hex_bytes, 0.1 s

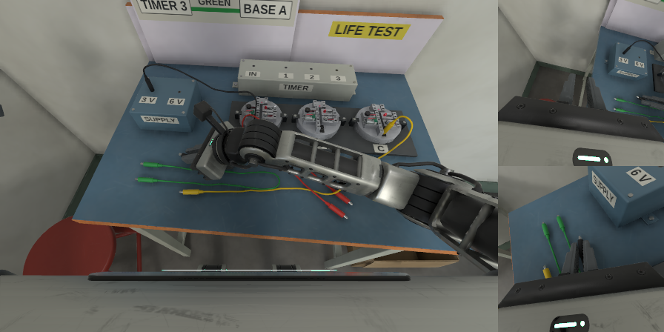R -136 424 269, -74 62 27, 34 -1 94, 10. L -419 253 246, 0 67 74, 100 4 -4, 22. Base. Head 0 60. Camera 452, 0 87 50, 100 0 0

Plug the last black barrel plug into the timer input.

87A8AA75D7967C76C2FFF800800800800800800CC4800800800800800
